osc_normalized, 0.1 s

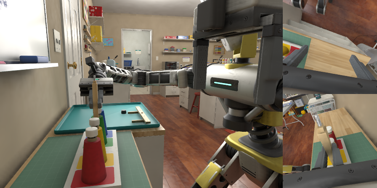R 505 -87 178, 13 90 -42, 99 -14 0, 13. L 340 253 269, 0 0 -100, 0 100 0, 110. Base. Camera 535 459 304, -30 -94 -18, -95 31 0

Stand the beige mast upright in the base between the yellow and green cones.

[0.000, 0.000, -0.008, 0.000, 0.000, 0.000, 1.00, 0.000, 0.000, 0.000, 0.000, 0.000, 0.000, -1.00, 0.000, 0.000, 0.000]
